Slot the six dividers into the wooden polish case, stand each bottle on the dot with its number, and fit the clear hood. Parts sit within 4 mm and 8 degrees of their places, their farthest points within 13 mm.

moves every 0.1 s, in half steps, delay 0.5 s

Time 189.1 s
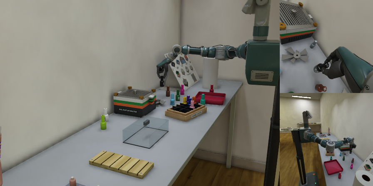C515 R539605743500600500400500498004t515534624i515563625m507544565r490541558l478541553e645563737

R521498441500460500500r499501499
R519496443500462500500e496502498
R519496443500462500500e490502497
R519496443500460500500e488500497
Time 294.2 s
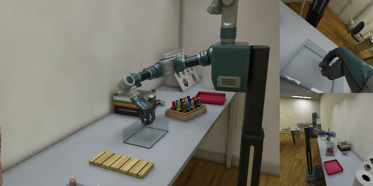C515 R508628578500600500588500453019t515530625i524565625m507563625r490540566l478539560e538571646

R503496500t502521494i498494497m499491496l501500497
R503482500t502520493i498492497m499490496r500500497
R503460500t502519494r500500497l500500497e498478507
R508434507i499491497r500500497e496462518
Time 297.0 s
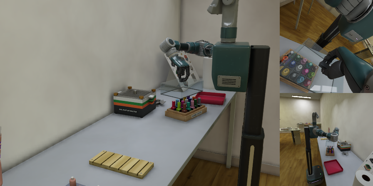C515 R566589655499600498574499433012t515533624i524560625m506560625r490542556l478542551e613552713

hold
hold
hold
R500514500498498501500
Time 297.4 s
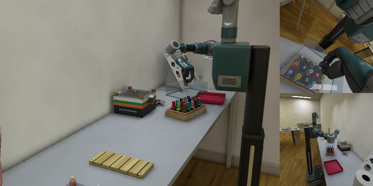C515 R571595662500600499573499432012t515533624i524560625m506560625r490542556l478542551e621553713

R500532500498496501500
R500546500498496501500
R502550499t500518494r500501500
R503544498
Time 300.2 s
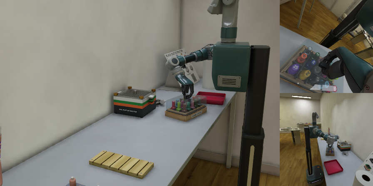C515 R572619663500600498574499433012t515533624i523560625m506560625r490543556l478542551e621558713

R502500499
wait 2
Rt501513496i499494498m499492496
Rt500505499i500498499m500497499
Rt500499500i500501500m500501500
Rt500499500i500501500m500501500
Rt500498500i500502500m500502500
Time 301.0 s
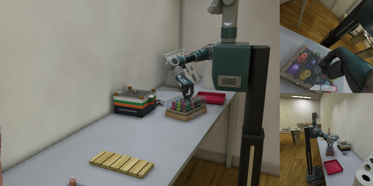C515 R572619663500600498574499433015t515532625i524561625m507561626r490543556l478542551e621558713

R502498496t500498500i500502500m500502500
R502492496t500494500i500506500m500506500r500499501l500499501
R502486496t500490500i500511500m500511500r500499502
R500476497t500486500i500515500m500515500r500498506l501498505
R499462498t500488500r500499504l500499504
R494444502l501498506
R487432510r500498503
R474434522m499501500r500498503l501499504
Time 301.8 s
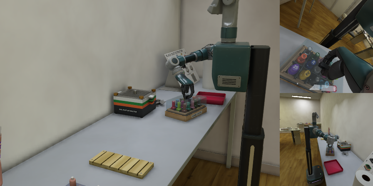C515 R572619663500600498574499433023t514528625i524565625m507565626r490542556l478542551e621558713

R466442531r500499503l500500502
R468458527r500500502
R478472517500500500500
R490486507r500501501
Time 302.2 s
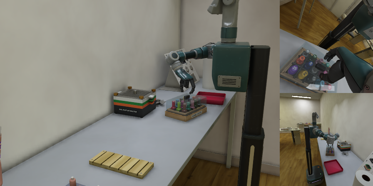C515 R571609664500600498574499433049t514515625i524579625m507579626r490541561l479539557e622556713

Rr500501501
hold
hold
hold
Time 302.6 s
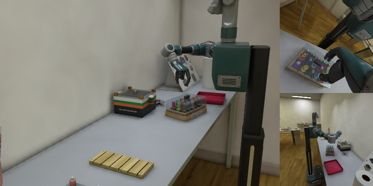C515 R564598670500600498574499433050t514514625i524579625m506579626r490539565l479539559e617554713

hold
hold
hold
hold
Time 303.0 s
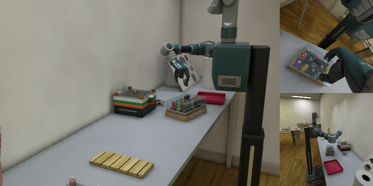C515 R563597670500600498574499433050t514514625i524579625m506579626r490540566l479539559e617554713

hold
hold
hold
hold
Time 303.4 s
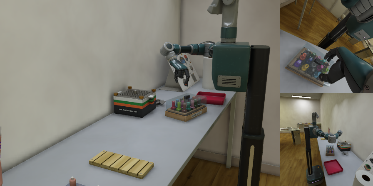C515 R563598670500600498574499433050t514514625i524579625m506579626r490540566l479539559e617554713

hold
hold
hold
hold
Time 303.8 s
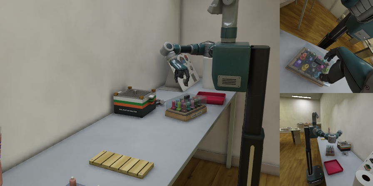C515 R563598670500600498574499433050t514514625i524579625m506579626r490540566l479539559e617554713

done
